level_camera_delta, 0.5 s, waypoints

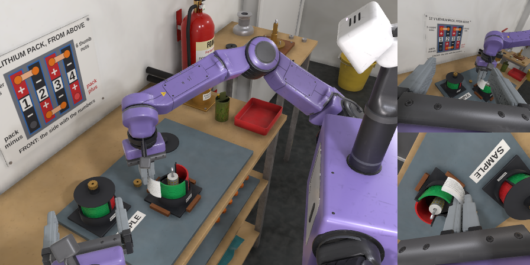R -132 699 681, 0 100 0, -94 0 -35, 6. L -180 484 386, -28 7 96, 96 0 28, 94. Base. Camera 849, 0 63 78, 100 0 0

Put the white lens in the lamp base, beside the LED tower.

R518476565500569500501 L500500500 B500500500
